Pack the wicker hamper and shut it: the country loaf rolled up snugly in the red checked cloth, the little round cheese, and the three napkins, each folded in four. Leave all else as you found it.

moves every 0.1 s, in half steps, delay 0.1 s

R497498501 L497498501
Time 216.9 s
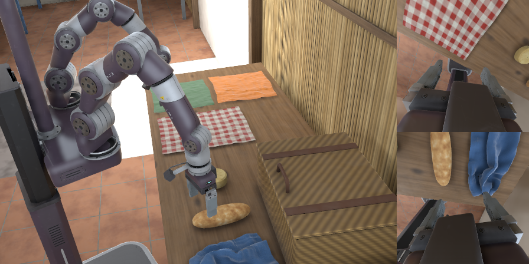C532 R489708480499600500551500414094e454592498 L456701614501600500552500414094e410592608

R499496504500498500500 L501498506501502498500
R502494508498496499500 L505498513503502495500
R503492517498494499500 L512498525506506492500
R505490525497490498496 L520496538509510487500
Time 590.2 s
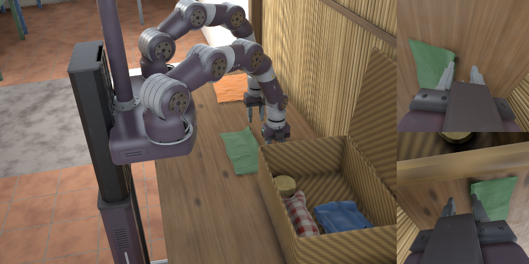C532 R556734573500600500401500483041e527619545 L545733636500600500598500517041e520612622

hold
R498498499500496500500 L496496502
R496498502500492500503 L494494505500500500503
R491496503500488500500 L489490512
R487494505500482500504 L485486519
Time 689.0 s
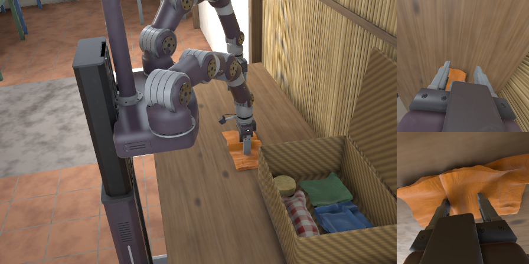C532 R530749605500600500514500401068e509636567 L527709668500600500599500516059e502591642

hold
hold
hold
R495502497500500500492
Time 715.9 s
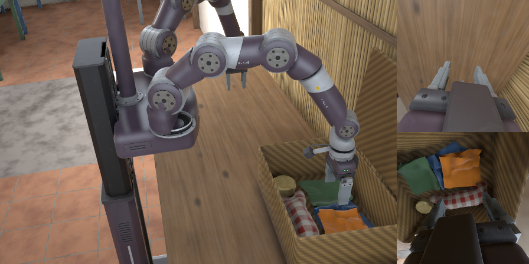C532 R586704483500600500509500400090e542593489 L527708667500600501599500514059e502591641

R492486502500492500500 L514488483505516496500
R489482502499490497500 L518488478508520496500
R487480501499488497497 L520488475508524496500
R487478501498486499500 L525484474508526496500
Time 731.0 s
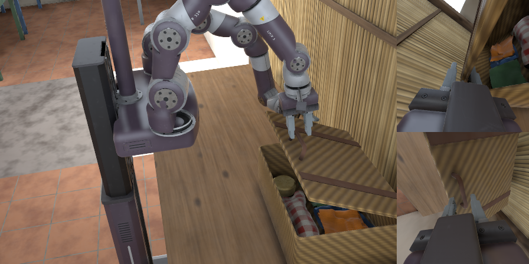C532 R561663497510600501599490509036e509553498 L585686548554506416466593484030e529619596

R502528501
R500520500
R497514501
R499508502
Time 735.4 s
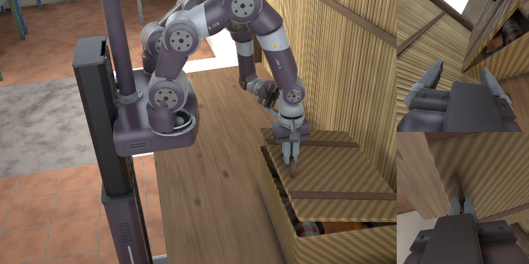C532 R554685496501600500599499510012e522564498 L569683578554506416465592484091e521614622

R487520501 L493494517
R487518501501504506500 L495494511
R489516502 L495496504
R489516502 L496498502
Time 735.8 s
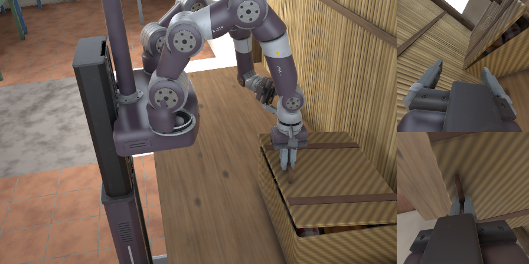C532 R552690496498600499599502510012e525569498 L568682583554506416465592484094e520613625

R490514500502504504500
R490514500501504506500
R490514500
R490514500502504504500
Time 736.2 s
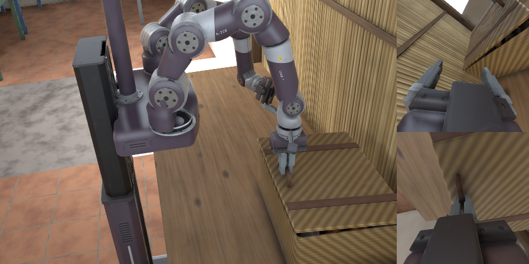C532 R551694496496600499599504510012e528571498 L567682583554506416465592484094e520613625

R490512500
R490512500501506506500
R492510502
R492506502
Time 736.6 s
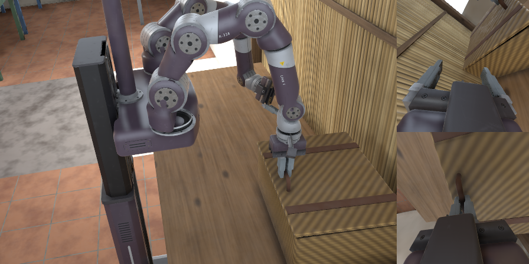C532 R551697496495600499599505510012e529573498 L567682583554506416465592484094e520613625

R492504502
hold
R492504502501504503500
hold
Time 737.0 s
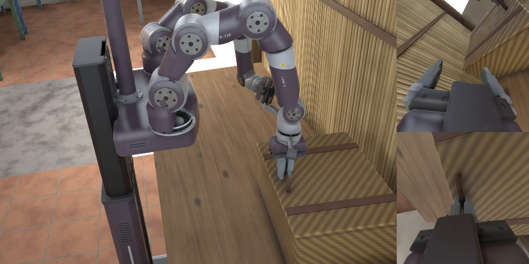C532 R551697496495600499599506510012e530574497 L567682583554506416465592484094e520613625

hold
R492504502501504503504
hold
R492504502502504501510
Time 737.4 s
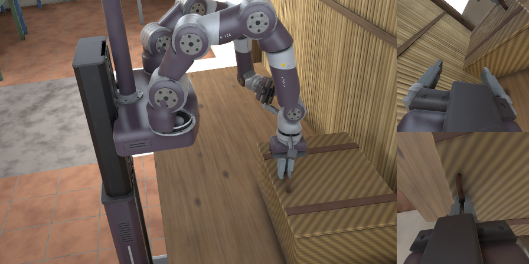C532 R551697496494600499599506510012e530574498 L567682583554506416465592484094e520613625

R492504502502504501507
hold
R498496499
R498496499500500500514
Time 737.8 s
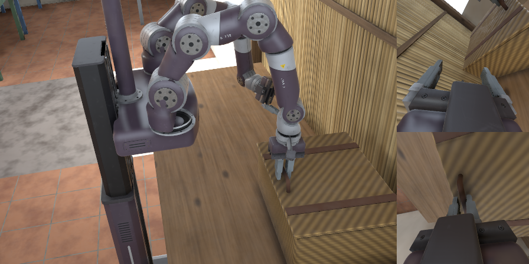C532 R550698496493600500599507508019e530575497 L567682583554506416465592484094e520613625

R498496499
R498494499500500500522
R498490499 L496498502
R497482501500500500511 L490494508
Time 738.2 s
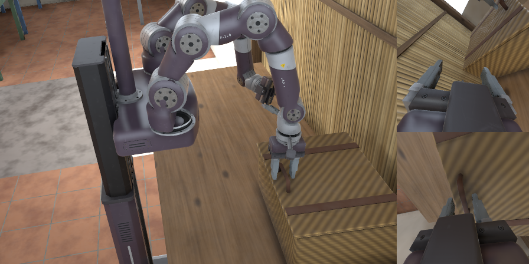C532 R550698496493600500599507508044e530574497 L567682583554506416465592484094e520613625

R497472501 L483490515
R497460501500500500510 L474488523
R497450501 L467486530
R497446501500500500507 L463484533
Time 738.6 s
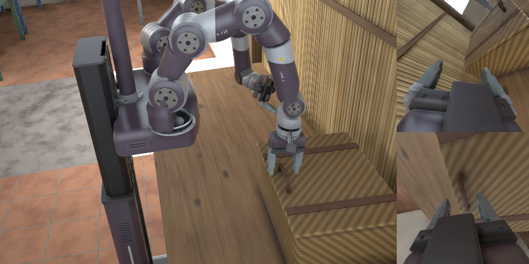C532 R550691496493600500599507508065e525568498 L563680587555506416465592484094e516610629

R496446499 L463482533
R491444499500500500508 L462480534
R485440497 L458478539
R478434497500500500507 L453476543
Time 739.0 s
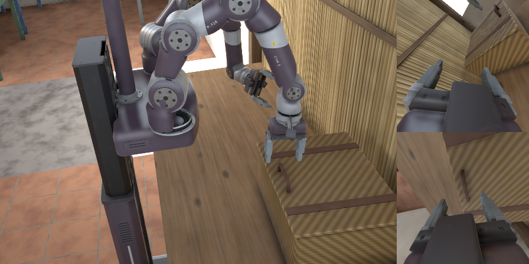C532 R549680496493600499599507508080e519562498 L556677594555506416465592484094e512607634

R471432497 L451474546
R467436494500500500505 L452476545
R470442494 L456478543
R473452496501500503500 L464480534
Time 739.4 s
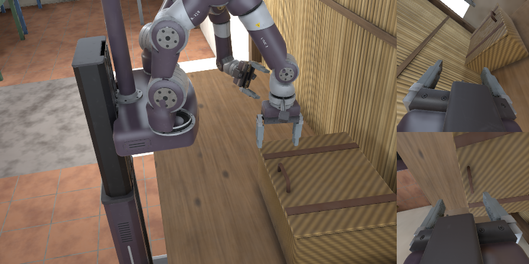C532 R543665495494600499599506508092e503550498 L545672605555506417465592484094e501601644

R481466496 L475484522
R488480496 L485490511
hold
L498498499
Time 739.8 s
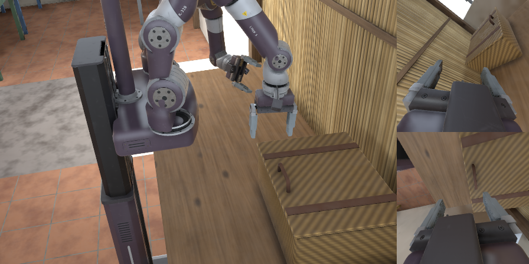C532 R540658495493600499599507508092e498548498 L540670609555506416465592484094e498600646

hold
hold
hold
hold
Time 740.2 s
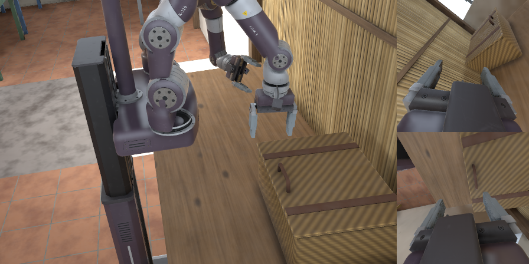C532 R540658495493600499599507508092e498548498 L541670609554506416465592484094e498600646

hold
hold
hold
hold
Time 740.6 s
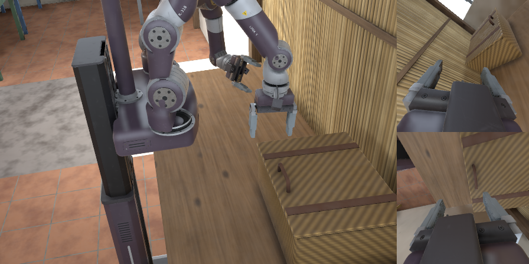C532 R540658495493600499599507508092e498548498 L541670609554506416465592484094e498600646

hold
hold
hold
hold
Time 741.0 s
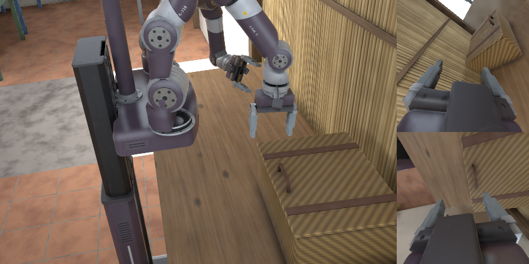C532 R540658495493600499599507508092e498548498 L541670609554506416465592484094e498600646

done
